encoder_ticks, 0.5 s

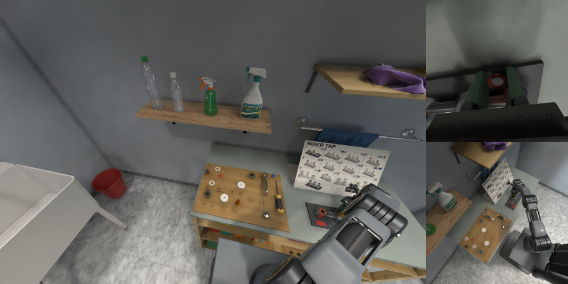R joints 47 77 48 0 55 -47, 476 -446 24, 0 0 -100, 0 -100 0, 31. Torso joints 554. Base. Camera 21 184 808, 72 16 -68, 21 -98 0
2584,2923,2592,2052,2676,1509,31,554,0,0,2048

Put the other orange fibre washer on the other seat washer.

2584,2898,2613,2052,2681,1508,24,554,0,0,2048
